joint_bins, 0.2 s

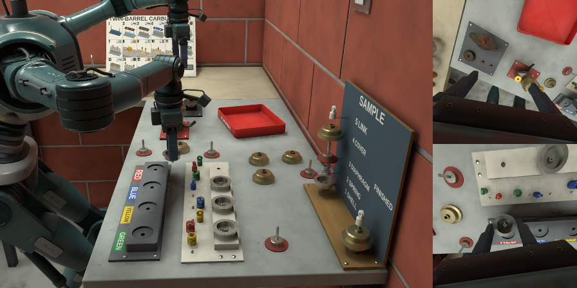R joints 99 71 -99 128 -88 87 -118, 354 -273 70, 1 1 -100, -9 -100 -1, 48. L joints 109 31 -91 92 -73 98 -118, 466 120 205, 0 0 -100, 0 -100 0, 110. Torso joints 340. Base. Camera 186 -1189 504, 27 87 -41, 96 -29 0

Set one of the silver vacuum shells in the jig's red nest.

126 130 128 134 126 127 132 92 128 128 128 128 128 128 128 255 128 128 128 128
